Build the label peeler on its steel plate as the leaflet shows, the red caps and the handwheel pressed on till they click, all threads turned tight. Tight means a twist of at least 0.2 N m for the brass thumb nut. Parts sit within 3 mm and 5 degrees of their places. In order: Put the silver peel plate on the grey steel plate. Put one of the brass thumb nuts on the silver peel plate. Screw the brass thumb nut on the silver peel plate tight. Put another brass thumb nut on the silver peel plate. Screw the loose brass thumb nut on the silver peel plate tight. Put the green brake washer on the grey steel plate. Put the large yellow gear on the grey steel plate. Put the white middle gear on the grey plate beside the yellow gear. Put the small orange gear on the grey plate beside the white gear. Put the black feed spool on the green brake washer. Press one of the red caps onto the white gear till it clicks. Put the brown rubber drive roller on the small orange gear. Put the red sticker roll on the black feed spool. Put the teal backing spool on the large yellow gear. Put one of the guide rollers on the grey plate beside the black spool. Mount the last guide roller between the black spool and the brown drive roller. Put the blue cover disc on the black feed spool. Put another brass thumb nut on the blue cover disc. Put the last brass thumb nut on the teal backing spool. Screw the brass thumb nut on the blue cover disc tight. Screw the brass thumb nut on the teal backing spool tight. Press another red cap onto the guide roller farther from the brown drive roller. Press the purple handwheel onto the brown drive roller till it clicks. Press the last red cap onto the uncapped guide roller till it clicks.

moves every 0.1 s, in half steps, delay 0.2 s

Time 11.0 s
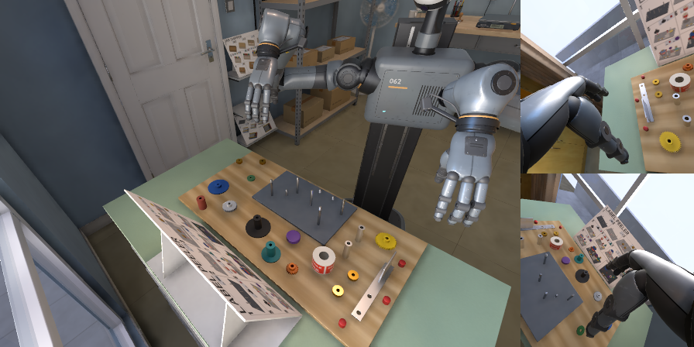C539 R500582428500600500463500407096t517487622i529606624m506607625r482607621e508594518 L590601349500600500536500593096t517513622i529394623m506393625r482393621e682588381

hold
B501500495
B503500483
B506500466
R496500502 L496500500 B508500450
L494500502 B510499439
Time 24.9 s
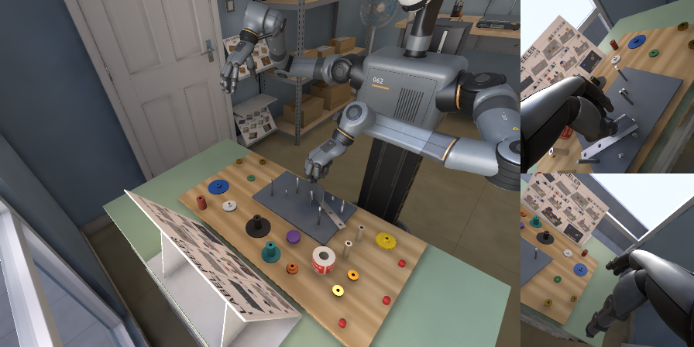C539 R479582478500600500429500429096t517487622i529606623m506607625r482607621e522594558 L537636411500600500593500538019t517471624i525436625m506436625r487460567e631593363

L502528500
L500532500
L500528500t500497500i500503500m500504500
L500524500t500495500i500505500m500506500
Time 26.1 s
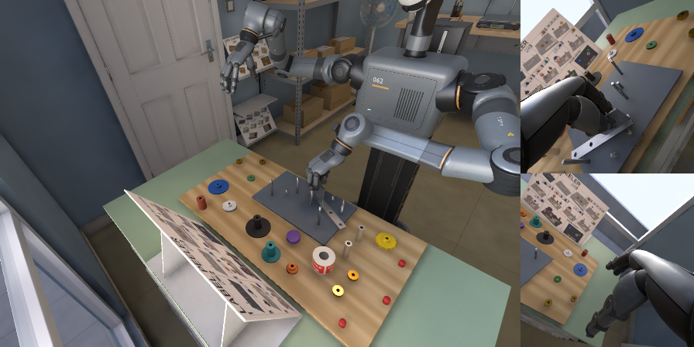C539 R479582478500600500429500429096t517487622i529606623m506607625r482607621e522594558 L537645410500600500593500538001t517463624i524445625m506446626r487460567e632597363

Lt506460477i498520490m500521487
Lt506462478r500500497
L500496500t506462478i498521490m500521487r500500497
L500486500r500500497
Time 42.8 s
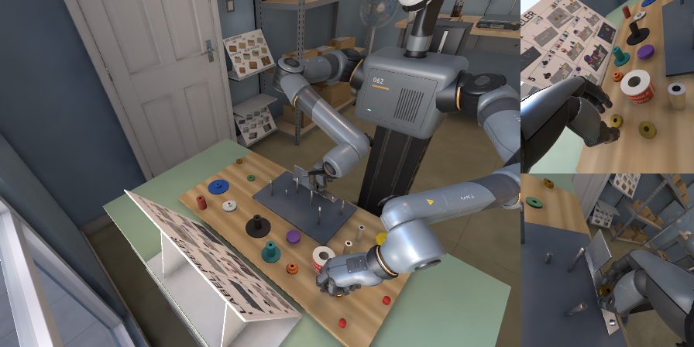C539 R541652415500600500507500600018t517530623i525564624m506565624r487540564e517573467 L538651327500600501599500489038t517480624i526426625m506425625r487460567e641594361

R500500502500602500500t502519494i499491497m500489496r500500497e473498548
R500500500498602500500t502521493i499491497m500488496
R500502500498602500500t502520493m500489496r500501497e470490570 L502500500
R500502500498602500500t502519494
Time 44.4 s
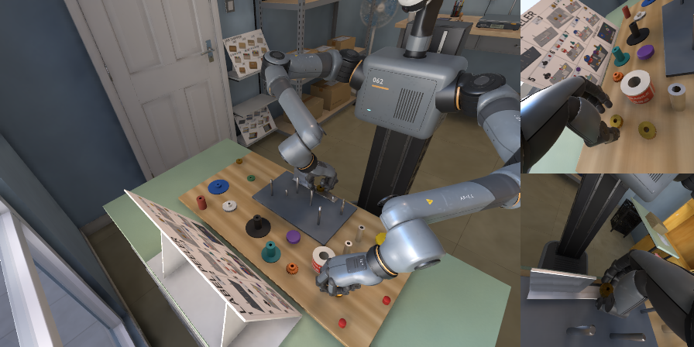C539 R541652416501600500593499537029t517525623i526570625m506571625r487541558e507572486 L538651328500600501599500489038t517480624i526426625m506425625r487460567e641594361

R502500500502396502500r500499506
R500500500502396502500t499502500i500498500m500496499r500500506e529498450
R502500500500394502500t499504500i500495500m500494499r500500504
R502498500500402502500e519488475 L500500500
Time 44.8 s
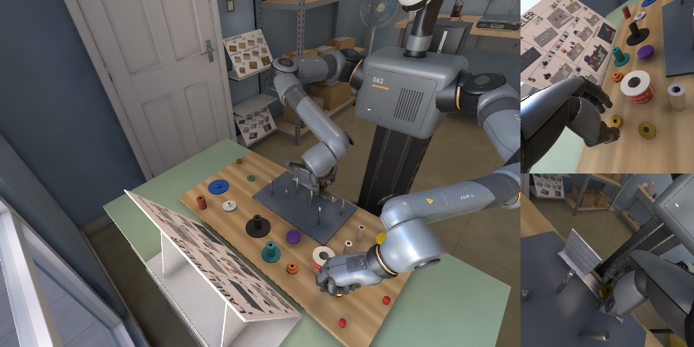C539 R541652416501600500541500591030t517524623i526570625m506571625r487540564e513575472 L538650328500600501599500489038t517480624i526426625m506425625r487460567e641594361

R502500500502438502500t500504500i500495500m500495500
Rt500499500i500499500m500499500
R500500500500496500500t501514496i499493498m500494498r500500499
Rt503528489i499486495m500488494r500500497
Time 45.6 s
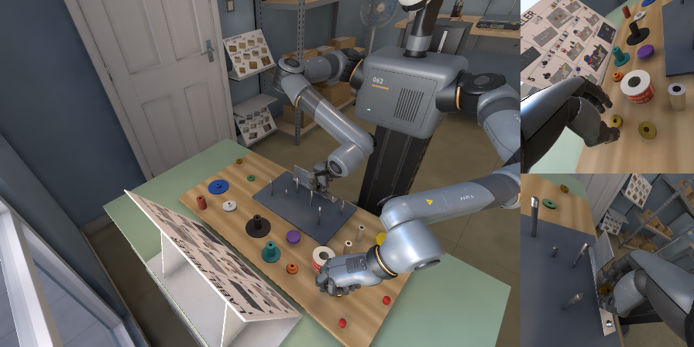C539 R542652415500600500486500599018t517530623i525564624m506565624r487540564e517573466 L538651328500600501599500489038t517480624i526426625m506425625r487460567e641594361

R498500502498600500500t503518494i499491497m500491497r500500497e480504529
R498500502500602500500i499490497r500500497
R498500502500602500500t503520493m500490496e473496550
R498500502498602500500t503521493i499489497m500489496r500501497
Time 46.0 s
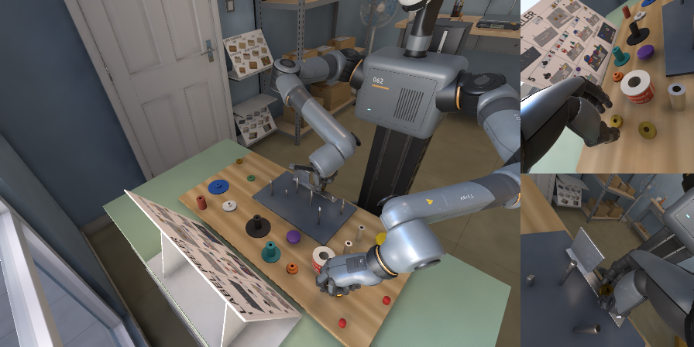C539 R541652416500600500544500590018t516530623i525564624m506565624r487540560e515575470 L538651328500600501599500489038t517480624i526426625m506425625r487460567e641594361

R498500502498602500500e470488570
R498500500498602500500t504520494
R498500500498602500500t504519494r500501499e479476581
R498500500498596500500t503515496i499492498m500492497
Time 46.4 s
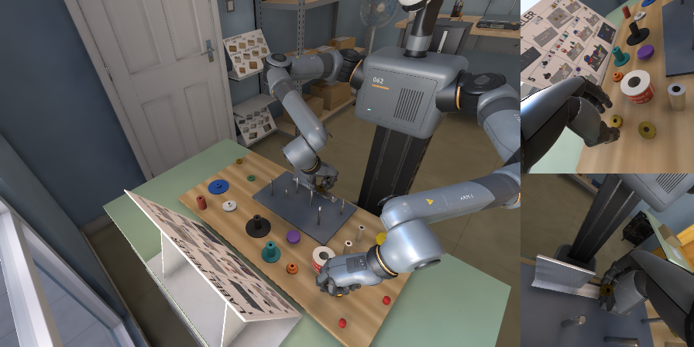C539 R541652416500600501594500534018t516530623i525565624m506565624r487541557e509573482 L538650328500600501599500489038t517480624i526426625m506425625r487460567e641594361

R498500500498562498500t500505499i500497499m500497499
R498500500498524498500t499500500i500501500m500501500r500499501
Rt499499500i500501500m500501500
R498500498500494502500t500498500i500502500m500502500
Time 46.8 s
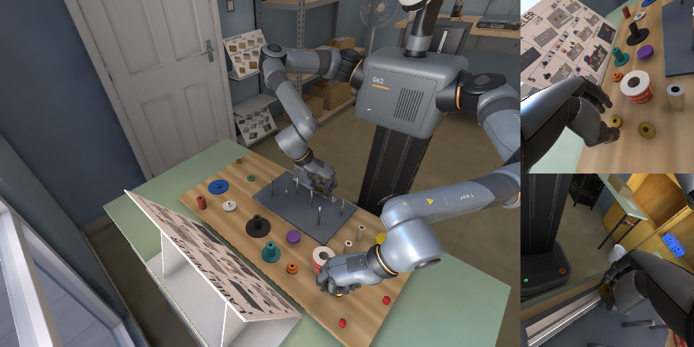C539 R542652416501600501598499479020t516529623i525565625m506566624r487542557e505569497 L538650328500600501599500489038t517480624i526426625m506425625r487460567e641594361

R498500498500456502500t500498500i500502500m500502500e506506464
R498502500500418500500t500496500i500503500m500503500
R500502498500400500500m500503499e517528421
R502500498500398500500
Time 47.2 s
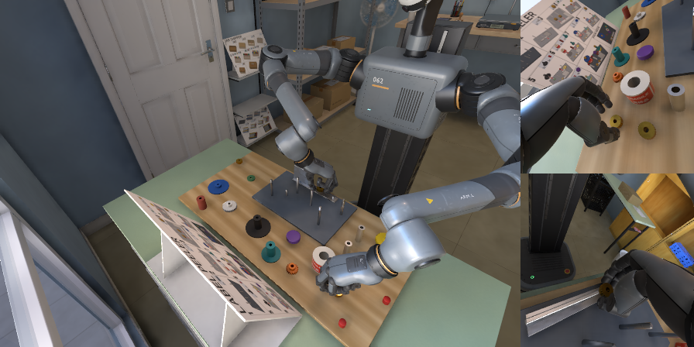C539 R541651416500600500600500500025t515527623i525569625m506569625r487541558e506570494 L538650328500600501599500489038t517480624i526426625m506425625r487460567e641594361

R502498498502396500500t501498500m500501500r500500503e530512424
R502500500502396502500m500500501r500499506
R502500498500396502500e532500438
R502500500502396502500t501502501i500497500m500498501r500500507
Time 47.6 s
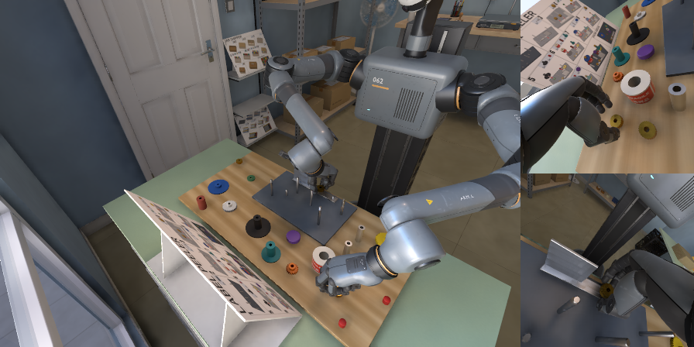C539 R541652416501600500572499569030t516524623i526570625m506571624r487541559e510575478 L538650328500600501599500489038t517480624i526426625m506425625r487460567e641594361

R502498500502396502500t501504501i499494500m500495500e524494465
R502498500500404500500m500494500r500500503
R502500500500438500500t500505500i500495500m500494500
R502500500500478502500t500504499i500498499m500499499
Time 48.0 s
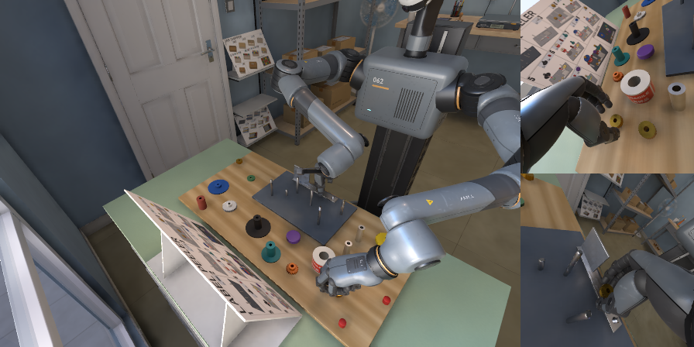C539 R541652415501600500504500600025t517526624i525567625m506568625r487540567e516575468 L538651327500600501599500489038t517480624i526426625m506425625r487460567e641594361

R500500500t501512497i500494498m500496498r500500497
Rt501517494i499492497m500494496
R500500500500506500500t501515495m500494497r500500497
R500500502500542500500t502515495i499492497m500493497r500500497e496498506
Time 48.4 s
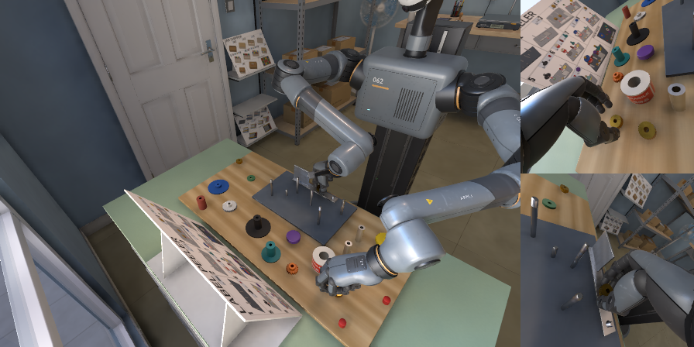C539 R542652415500600500486500599020t517529624i525565625m506565624r487540565e517574466 L538651328500600501599500489038t517480624i526426625m506425625r487460567e641594361

R498498502498582500500t502518494i499490497m500492497r500500497
R498498502500600500500t503521493i499489497m500491497r500500497e480504531
R498498502500602500500t503525491i499487496m500489496r500500497
R498498502500602500500e473494550
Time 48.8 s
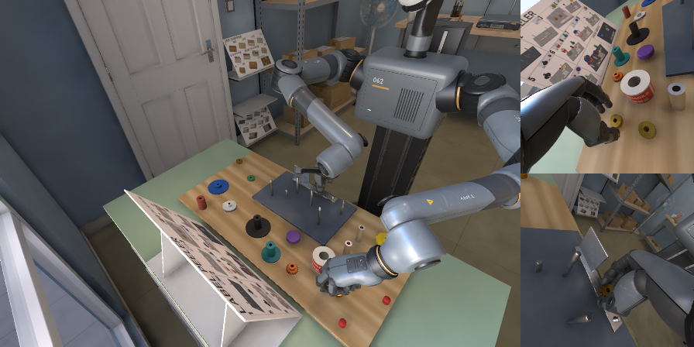C539 R541652415500600500526500597018t516530623i525564624m506565624r487540562e516575468 L538651327500600501599500489038t517480624i526426625m506425625r487460567e641594361

R498500502498602500500i499486496m500488496r500501497
R500500502498602500500t504523492
R498498502498602500500e473486578
R498500500498602500500t504520493i499488496m500490496r500501499e479474583
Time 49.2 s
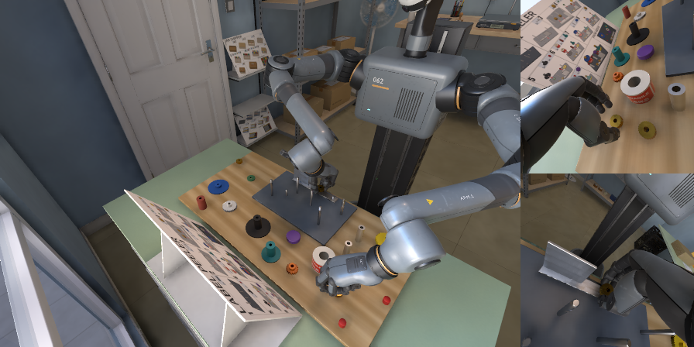C539 R541652416500600500586500552018t516531623i525564624m506565624r487541558e510574478 L538651328500600501599500489038t517480624i526426625m506425625r487460567e641594361

R498500500498596500500t502514496i499492498m500493498
R498498500498562498500t500505499i500497499m500498499e493478551
R498500500498524498500t499500500i500501500m500501500r500499501
Rt500499500m500501500
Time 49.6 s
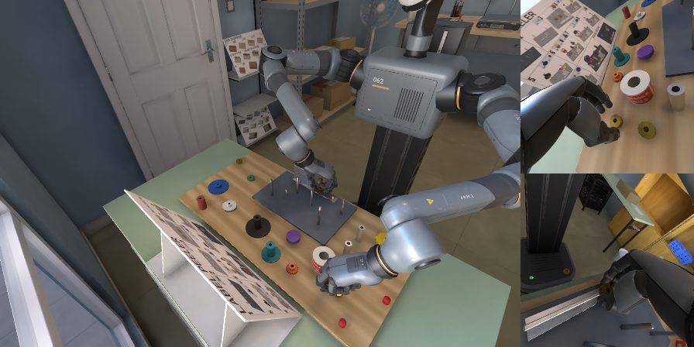C539 R541652416500600501599500483018t517530623i525565625m506565624r487542557e505570495 L538650328500600501599500489038t517480624i526426625m506425625r487460567e641594361

R498500498500494502500t500498500i500501500m500501500
R498500498500456502500t500498500i500502500m500502500
R498500498500418500500t500495500i500504500m500504500r500500501e510526435
R500502498502400500500t500495500i500504500m500505500r500500504
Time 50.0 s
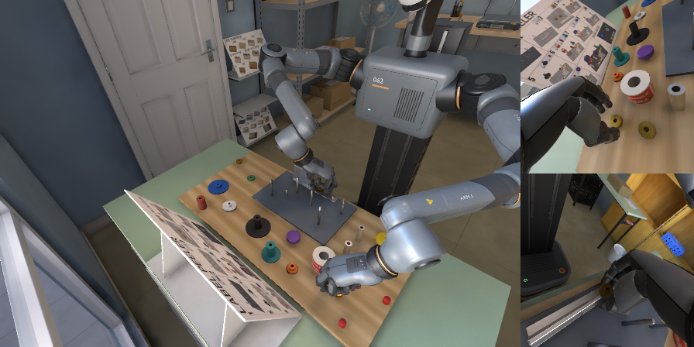C539 R541652416500600500599500484023t516528623i525567625m506567625r487541558e505569497 L538650328500600501599500489038t517480624i526426625m506425625r487460567e641594361

R502500498502396500500i500503499r500499506e525520418
R502500500500396500500i500501500m500501500r500499506
R502500500500396500500m500499500r500500505e532506430
R502500500500396502500i500499500
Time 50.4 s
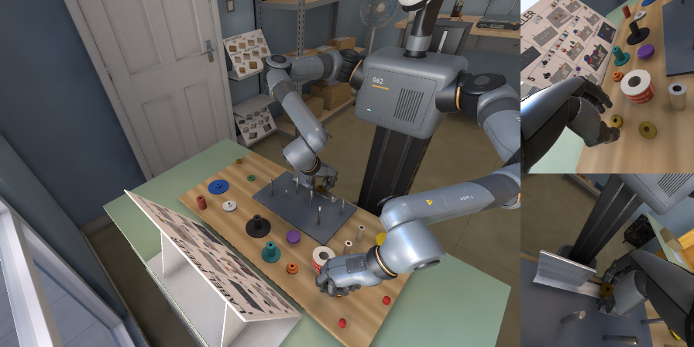C539 R541652416501600500584499554032t516523623i526571625m506572625r487540563e509574482 L538651327500600501599500489038t517480624i526426625m506425625r487460567e641594361

R502498498500396502500t501503500i500497500m500497500e529496450
R504500500502396502500t501505500i499494500m500495500
R502500500502404502500m500495500e519490475
R502498500500440502500t500504500i499494500m500495500
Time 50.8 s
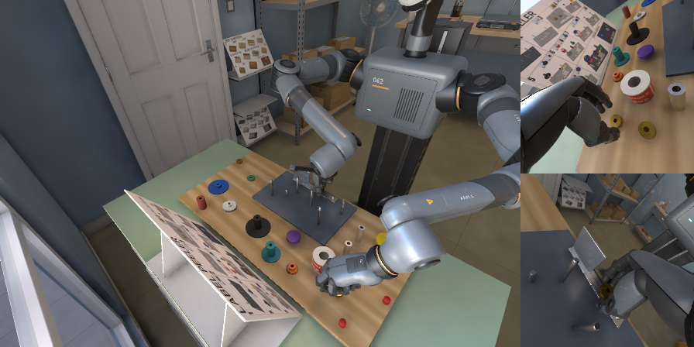C539 R541652415501600500522500598029t517524623i526570625m506570625r487540566e515575470 L538651328500600501599500489038t517480624i526426625m506425625r487460567e641594361

R500498502500478502500t500503500i500499500m500495500
R500500500t500505499i500496499m500497499
Rt502519494i499489497m500491496r500500498
R500500500500508500500t502523492i499487496m500490495r500500497
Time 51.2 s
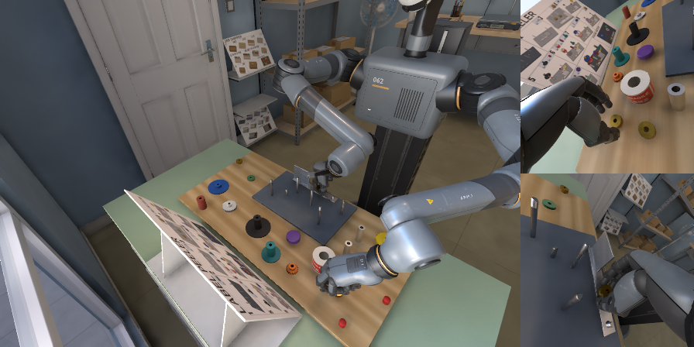C539 R541652416500600500486500599022t517527624i525566625m506565625r487540566e517574466 L538651328500600501599500489038t517480624i526426625m506425625r487460567e641594361

R500500500498542500500t501517494i499491497m500492496
R500500502498580500500t501517495i499490497m500491497r500500497e487506517
R500500502500600500500r500500497
R500500500500602500500t502519494i499489497m500489496e476500541
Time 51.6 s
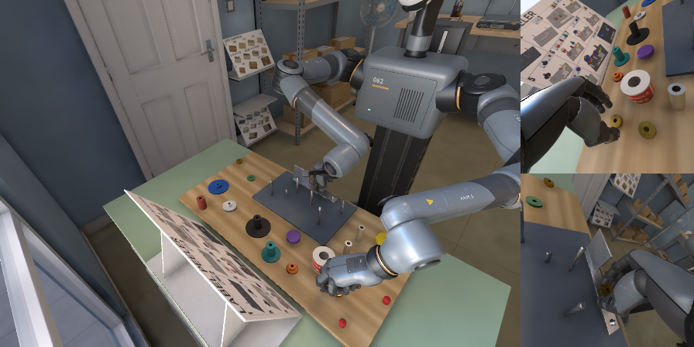C539 R541652415500600500507500600018t517530623i525564625m506565624r487540564e516575467 L538651328500600501599500489038t517480624i526426625m506425625r487460567e641594361

R500500500498602500500t502521493m500488495r500500497
R500500500498602500500i499488496e470494562
R500500500498602498500t502519494i499489497m500489496r500501497
R500500500498602500500e474482574 L502500498
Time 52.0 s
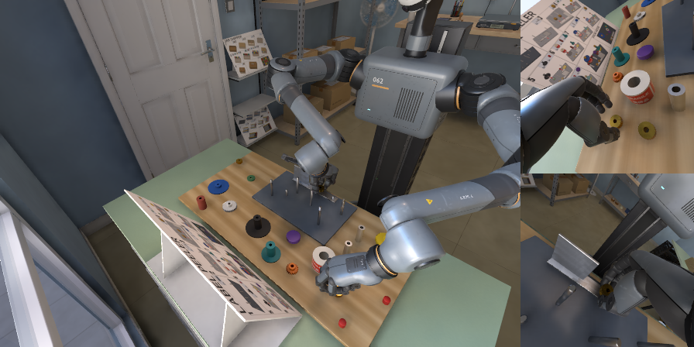C539 R541652416499600500574500567018t517530623i525564625m506565624r487541560e512575475 L538651328500600501599500489038t517480624i526426625m506425625r487460567e641594361

R498500498498602500500t502517495i499490497m500490496r500501498
R498500498498594500500t501513497i499492498m500492498e485476579
R498500498498560500500t500504499i500497499m500497499r500500501 L500500500
R496500498498524500500t499500500i500501500m500501500 L498500500
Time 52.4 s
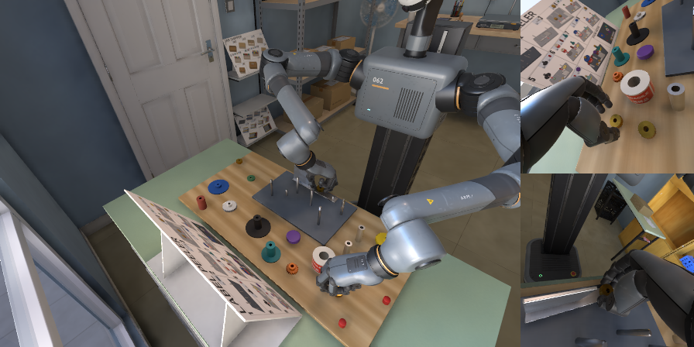C539 R542652416500600501600500497018t517530623i525564625m506565624r487542558e506572491 L538650328500600501599500489038t517480624i526426625m506425625r487460567e641594361

Rt500499500i500501500 L498502498
R498502498498492500500t500498500i500501500m500502500
R498502498500456500500t500498500i500501500m500502500e506508462
R498500498500416502500t500496500i500503500m500504500
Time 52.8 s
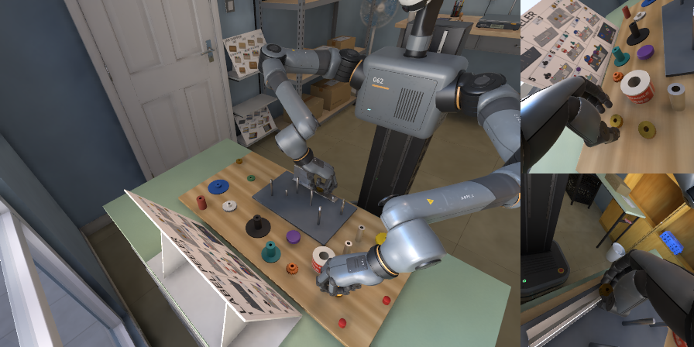C539 R541652416501600501598500478022t517528623i525567625m506567625r487542559e505570498 L538650328500600501599500489038t517480624i526426625m506425625r487460567e641594361

R500500498500398502500i500503499
R500502498500396500500i500503499e525518416
R500500500502394500500r500499501
R502498500502394502500t500499500i500501500r500499504
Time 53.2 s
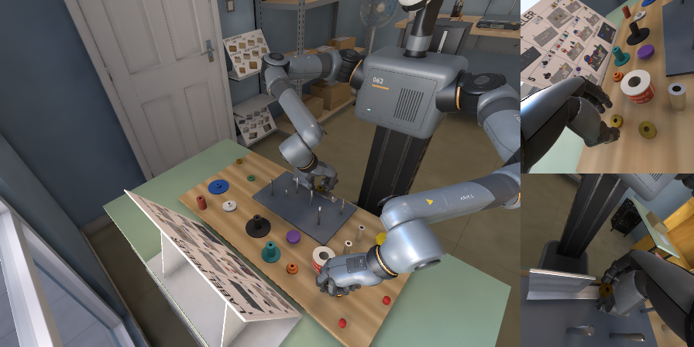C539 R541652416500600500593500536029t517525623i526570625m506571625r487542559e507574487 L538651327500600501599500489038t517480624i526426625m506425625r487460567e641594361

R502500500500394502500r500499505e530506440
R502500498500394502500t500502500i500498500m500496499r500500507
R502500500502394502500t500504500i500496500m500494499r500500505e526494460
R502500502502402502500i500496500m500495500
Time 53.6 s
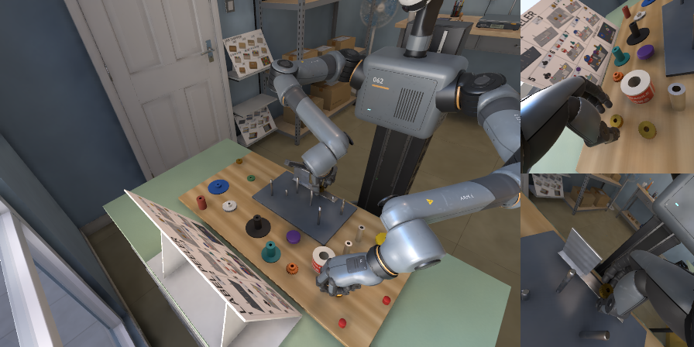C539 R541652415501600500541500591031t517524623i526571624m506571625r487540563e513576472 L538651327500600501599500489038t517480624i526426625m506425625r487460567e641594361

R502498500500436500500t500504500i500496500m500496500
Rt500503500i500496500m500496500
Rt500501500i500498500m500499500
R498500500t501513496i500494498m500493497r500500498
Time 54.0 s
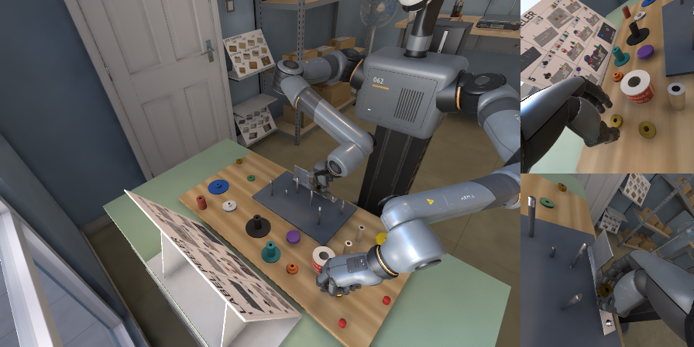C539 R542652415501600500486500599022t517528623i525567625m506566625r487540567e517575467 L538650328500600501599500489038t517480624i526426625m506425625r487460567e641594361

R498500500500506502500t503526490i499488496m500488494r500500497
R498500500500542502500t503530488i499485495m500485493e498498502
R498500502500580500500t503527489i499487496m500486494r500500497
R496500502500598500500t504527489i499486495m500485494r500500497e482502529
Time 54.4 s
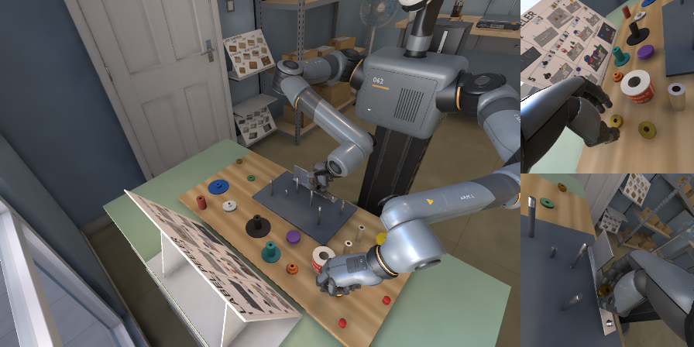C539 R542652415500600500492500600018t517530623i525565624m506564624r487540565e517575467 L538650327500600501599500489038t517480624i526426625m506425625r487460567e641594361

R498500502500604500500t504526490i499487496m500486495
R498500502500604500500t504524491m500487495r500500497
R498500502498604498500t504522492i499489497e468494566
R498500502498602500500t504520493i499490497m500489495r500500497
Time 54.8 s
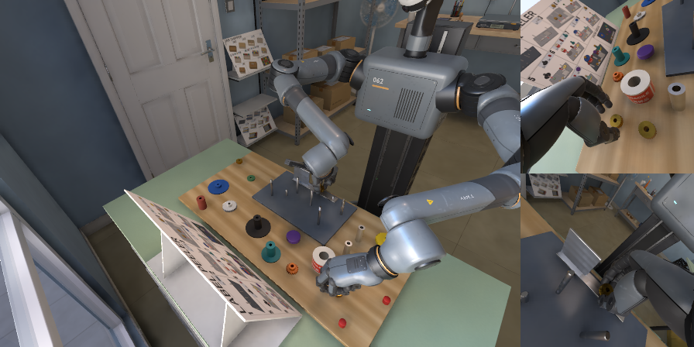C539 R541652415500600501560500580017t516531623i525565624m506564624r487540562e513576472 L538651327500600501599500489038t517480624i526426625m506425625r487460567e641594361

R498500502498602500500t503518494m500489496r500501497e473484580
R498500502498604500500t503517494i499491497m500490496e479474581
R498500502498596498500t502513496i499493498m500493497
R498500502498562498500t500504499i500498499m500497499r500499501
